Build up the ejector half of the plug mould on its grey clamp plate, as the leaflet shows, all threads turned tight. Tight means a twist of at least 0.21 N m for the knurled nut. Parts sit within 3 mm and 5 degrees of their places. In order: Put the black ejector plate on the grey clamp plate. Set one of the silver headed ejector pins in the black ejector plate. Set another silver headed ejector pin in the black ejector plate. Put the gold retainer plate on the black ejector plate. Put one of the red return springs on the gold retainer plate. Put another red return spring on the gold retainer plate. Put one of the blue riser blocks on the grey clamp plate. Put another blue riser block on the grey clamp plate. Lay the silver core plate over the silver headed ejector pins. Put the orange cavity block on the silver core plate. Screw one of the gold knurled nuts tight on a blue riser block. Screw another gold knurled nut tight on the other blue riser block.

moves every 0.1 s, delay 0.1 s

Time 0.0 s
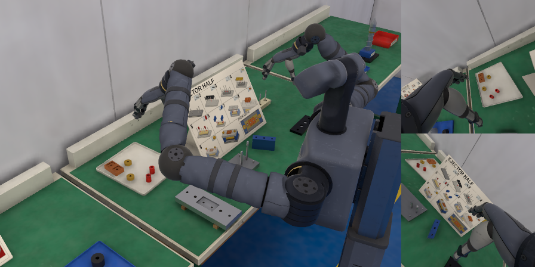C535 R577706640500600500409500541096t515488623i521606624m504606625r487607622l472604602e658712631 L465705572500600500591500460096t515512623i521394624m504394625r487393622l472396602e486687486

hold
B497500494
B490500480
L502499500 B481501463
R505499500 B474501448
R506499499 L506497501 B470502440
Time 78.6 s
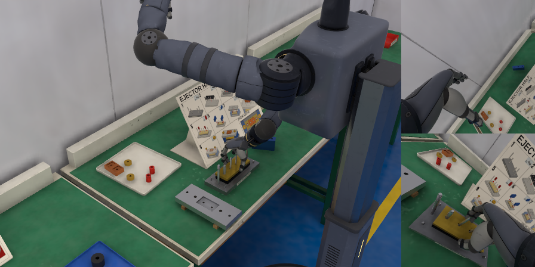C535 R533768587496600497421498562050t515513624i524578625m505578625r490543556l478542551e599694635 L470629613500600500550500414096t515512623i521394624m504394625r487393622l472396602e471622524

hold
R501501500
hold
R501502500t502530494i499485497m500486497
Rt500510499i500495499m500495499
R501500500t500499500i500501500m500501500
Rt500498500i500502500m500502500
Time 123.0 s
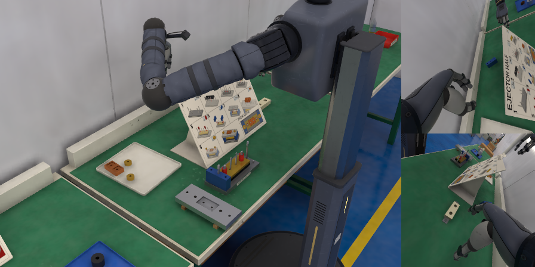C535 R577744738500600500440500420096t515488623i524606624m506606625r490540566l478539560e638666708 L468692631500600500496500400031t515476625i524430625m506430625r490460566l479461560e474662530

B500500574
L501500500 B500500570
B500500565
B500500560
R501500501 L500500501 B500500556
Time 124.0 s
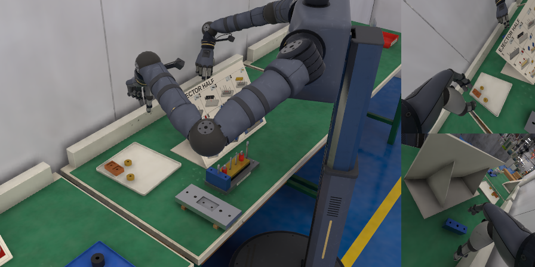C535 R509744712500600500481500402096t515488623i524606624m506606625r490540566l478539560e577666712 L458692567500600500540500408031t515476625i524430625m506430625r490460566l479461560e508662480

B500500516
R502500501 L500500502 B500500508
hold
hold
hold
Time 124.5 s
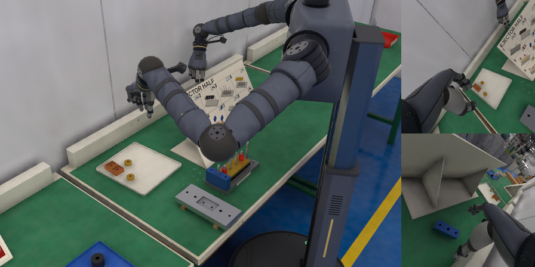C535 R503744707500600500486500401096t515488623i524606624m506606625r490540566l478539560e571666711 L459692561499600500545500411031t515476625i524430625m506430625r490460566l479461560e513663475

L500500499
hold
hold
hold
R500509498500499500500t500504501i500492501m500496500
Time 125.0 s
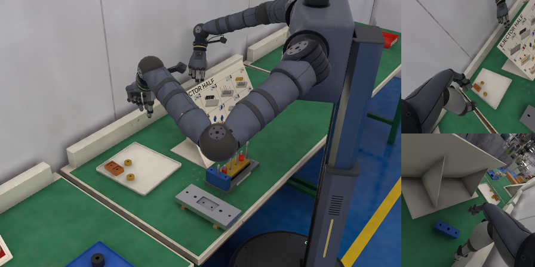C535 R503744708500600500486500401096t515488623i524606624m506606625r490540566l478539560e571666711 L459692561499600500545500411031t515476625i524430625m506430625r490460566l479461560e513662476

R499518497499497500500t500512501i500484501m500488500
R499527496499496500500i500485501m500488500
R499532497500496500500t500512500i500488500m500488500
R499528498500497500500t500512500i500487500m500488500
R500519500t500513500i500489500m500488500
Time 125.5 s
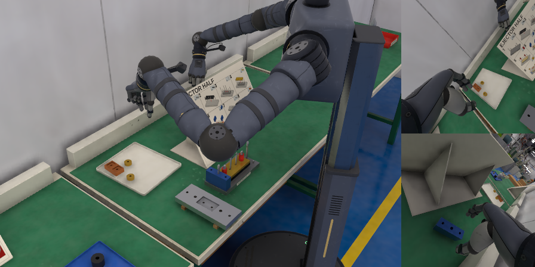C535 R502755706500600499491499400075t515501624i524588625m506593625r490540566l478539560e565673706 L459692561499600500545500411031t515476625i524430625m506430625r490460566l479461560e513662476

R500510500t500512500i500495500m500488500
R501503500t500504500i500497500m500495500
Rt500503500m500496500
Ri500497500
R499501500t500502500i500499500
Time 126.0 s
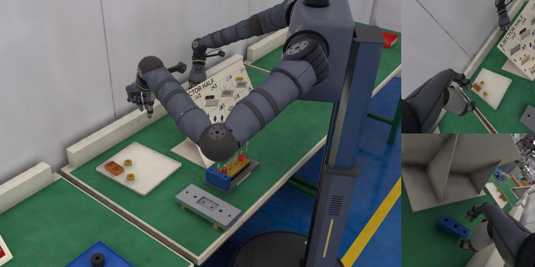C535 R503761706500600499492499400049t515514624i524578625m506579625r490540566l478539560e562675703 L459692561499600500545500411031t515476625i524430625m506430625r490460566l479461560e513662476

R500508500t500506499i500497499m500497499r500500499l500500499
R500515500t500501500i500501500m501500500r499500500l501500500
R500516500m500501500
R499513500r500500501
R500507500
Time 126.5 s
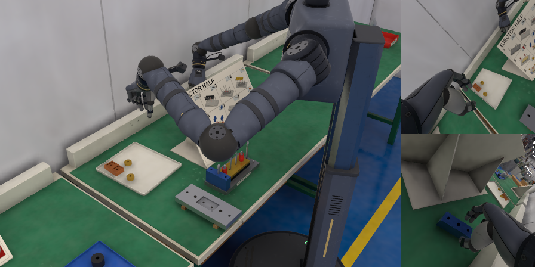C535 R502766706500600498492498400044t515517624i524577625m507577625r490540566l479539560e559678699 L459692561499600500545500411031t515476625i524430625m506430625r490460566l479461560e513662476

hold
hold
hold
Rt500509500i500492500m500492500
Rt500512500i500488500m500488500
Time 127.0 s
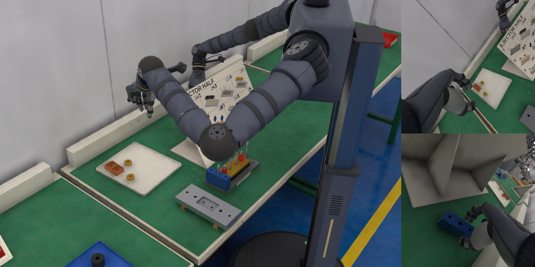C535 R502768706500600499492499400046t515517624i524577625m506578625r490540566l479539560e557679698 L459692561499600500545500411031t515476625i524430625m506430625r490460566l479461560e513662476

Rt500512500i500488500m500488500
R500500500t500511500i500488500m500488500
Rt500499500i500499500m500499500
Rt501513496i498494498m500495497r500500498l500500499
Rt503527490i497488495m499489494r500500497l500500497
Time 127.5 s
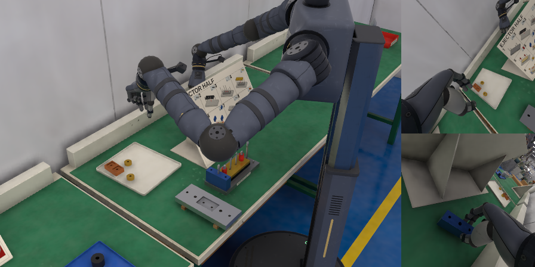C535 R502767706500600499492499400025t515526625i525565627m506565627r490540566l479539560e557679698 L459692561499600500545500411031t515476625i524430625m506430625r490460566l479461560e513662476

Rt504536484i497482493m499484492r500500497
Rt504534485r500500497l501500497
Rt504535485i498480493m500482492r500500497
Rr500500497l501500498
Rr500500497l500500498
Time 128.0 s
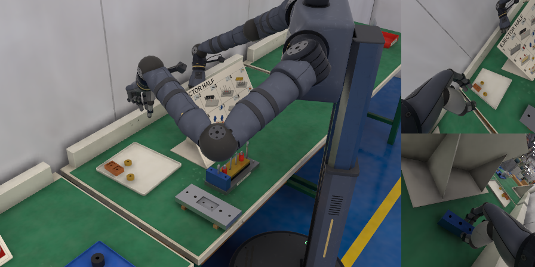C535 R502768706500600499492499400022t515529624i523565625m506565625r490540562l479539556e557679698 L459692561499600500545500411031t515476625i524430625m506430625r490460566l479461560e513662476

hold
R500496500i497481493r500501497l500500498
R500489500
R500481500
R501475500r499501498l500501499
